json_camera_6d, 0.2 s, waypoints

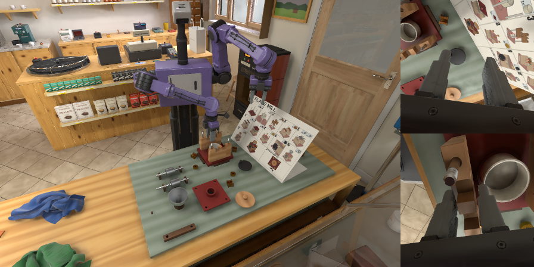R 60 20 1171, 1 80 59, 41 54 -74, 30. L 278 -159 1003, 1 78 63, 98 12 -16, 43. Base. Camera 816, -1 -81 -59
{"right": {"position": [0.060, 0.020, 1.171], "rotation": [0.912, -0.249, 0.327, 0.411, 0.539, -0.735], "gripper": 0.030}, "left": {"position": [0.278, -0.159, 1.003], "rotation": [0.197, -0.621, 0.759, 0.980, 0.115, -0.160], "gripper": 0.043}, "base": [0.000, 0.000, 0.000]}

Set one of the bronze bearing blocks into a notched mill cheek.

{"right": {"position": [0.056, -0.015, 1.144], "rotation": [0.912, -0.249, 0.326, 0.410, 0.539, -0.736], "gripper": 0.030}, "left": {"position": [0.235, -0.136, 1.011], "rotation": [0.550, -0.559, 0.620, 0.835, 0.357, -0.419], "gripper": 0.043}, "base": [0.000, 0.000, 0.000]}
